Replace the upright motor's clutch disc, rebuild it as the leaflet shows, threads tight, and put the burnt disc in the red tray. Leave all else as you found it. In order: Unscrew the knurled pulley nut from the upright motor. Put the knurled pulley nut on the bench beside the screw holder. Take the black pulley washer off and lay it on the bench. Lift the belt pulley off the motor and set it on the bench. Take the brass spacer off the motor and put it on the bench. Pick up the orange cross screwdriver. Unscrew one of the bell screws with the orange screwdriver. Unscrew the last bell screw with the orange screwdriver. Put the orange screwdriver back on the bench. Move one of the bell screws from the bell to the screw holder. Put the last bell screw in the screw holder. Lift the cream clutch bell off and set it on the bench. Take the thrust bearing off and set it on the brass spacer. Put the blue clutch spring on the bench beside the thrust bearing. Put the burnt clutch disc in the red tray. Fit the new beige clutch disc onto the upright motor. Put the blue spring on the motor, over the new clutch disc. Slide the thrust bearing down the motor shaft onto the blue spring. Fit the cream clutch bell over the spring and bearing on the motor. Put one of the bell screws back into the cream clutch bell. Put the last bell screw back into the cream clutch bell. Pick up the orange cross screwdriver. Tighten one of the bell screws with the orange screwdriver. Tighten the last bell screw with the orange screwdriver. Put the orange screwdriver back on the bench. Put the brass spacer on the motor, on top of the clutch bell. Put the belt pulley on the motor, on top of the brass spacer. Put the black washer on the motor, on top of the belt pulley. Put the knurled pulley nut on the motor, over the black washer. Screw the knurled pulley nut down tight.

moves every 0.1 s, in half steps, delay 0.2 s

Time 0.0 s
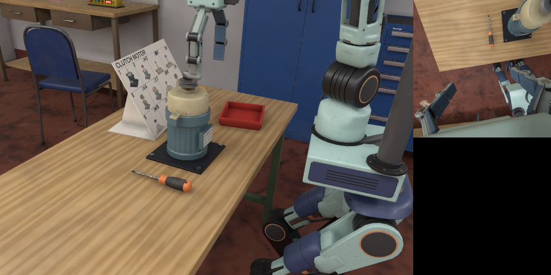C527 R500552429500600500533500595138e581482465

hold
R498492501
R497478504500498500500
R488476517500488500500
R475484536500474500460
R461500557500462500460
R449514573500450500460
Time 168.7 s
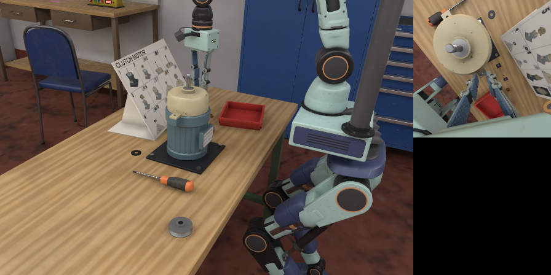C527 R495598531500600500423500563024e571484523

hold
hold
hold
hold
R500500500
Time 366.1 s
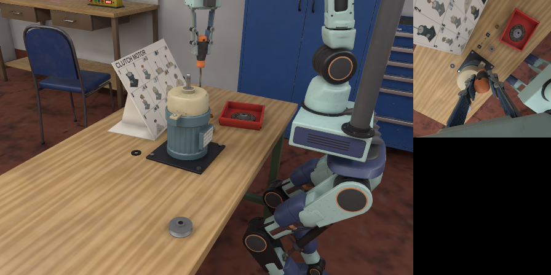C527 R495566531499600501593500537030e582482519

R503508501500616500500
R502508499502616499500
R502508499500606500500
R500508500499568498500
hold
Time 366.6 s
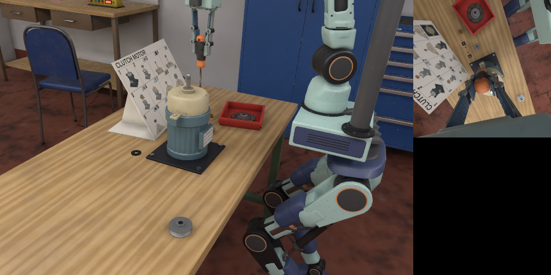C527 R496566531500600501577501437030e582482519

hold
hold
R500496500500502500500
R500486500500494500500
R500486500500454500500
R500494500500412500500
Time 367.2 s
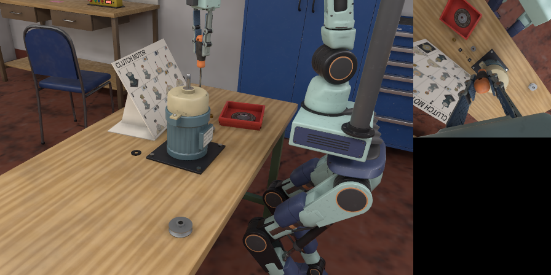C527 R496565531500600501563500423030e581482519

R498500501500390500500
R498500501500386500500
R500500500500386500500
R500500500500386500500
R499498498500388500500
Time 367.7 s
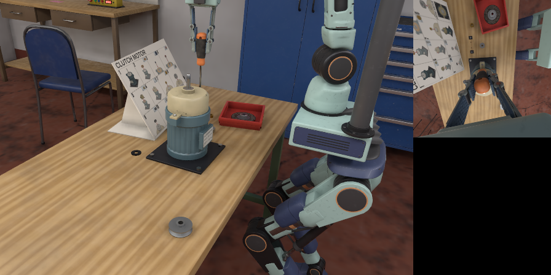C527 R496564531500600501599500488030e582482519

R497498499500386500500
R498500501500386500500
R500500500499384498500
R501500497500386500500
R499500498500386500500
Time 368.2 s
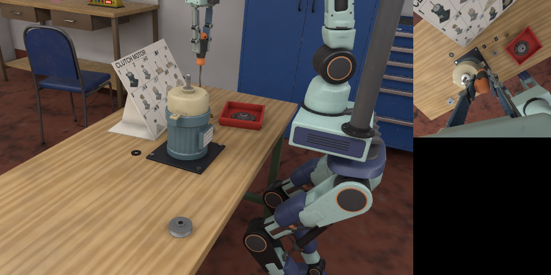C527 R495564531499600501558500582030e582482520

R500500500500386500500
R500500500500386500500
R502500499500384500500
R501500497500386500500
R500500500500386500500
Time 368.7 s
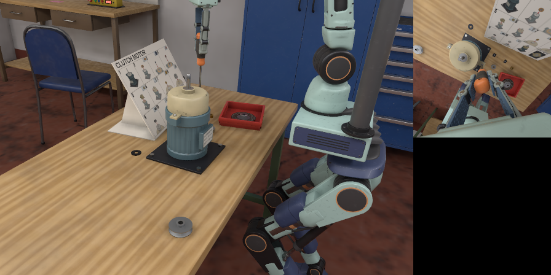C527 R495564531499600499456500590030e582482520

R500500500500386500500
R502500499500384500500
R503498501500386500500
R503498501500388500500
R500502500500396500500
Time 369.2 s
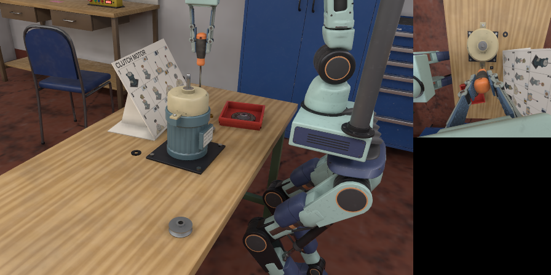C527 R495564530500600499400500504030e582482520

R500512500500434500500
R500520500500484500500
R500514500500542500500
R500506500500590500500
R500508500500612500500
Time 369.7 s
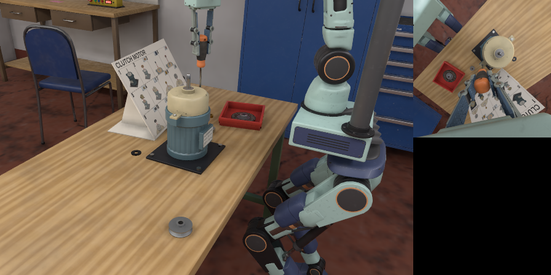C527 R496566530501600500421500439031e581482521

R499508498500616500500
R498508501500616500500
R498508501500616500500
R498508501500618500500
R498508501500618500500
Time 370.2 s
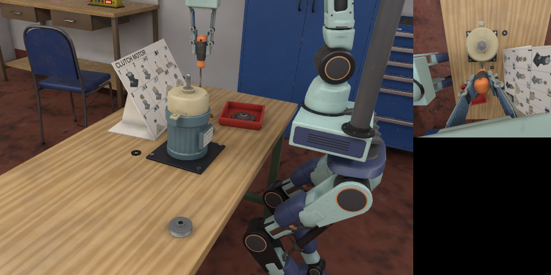C527 R496566530500600499404500529030e582482520

R498506501500618500500
R499506503500618500500
R499506503500618500500
R499506503500616500500
R498506501502616499500
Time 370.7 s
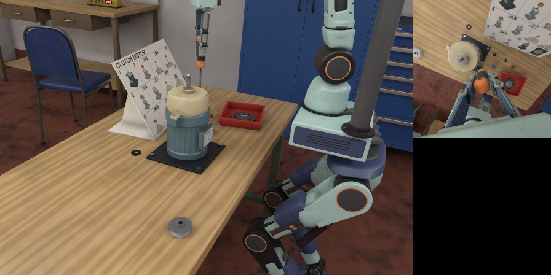C527 R495566530499600500481500598030e582482520

R501506502502618499500
R501506502500618500500
R501506502500618500500
R501506502500618500500
R501506502500612500500
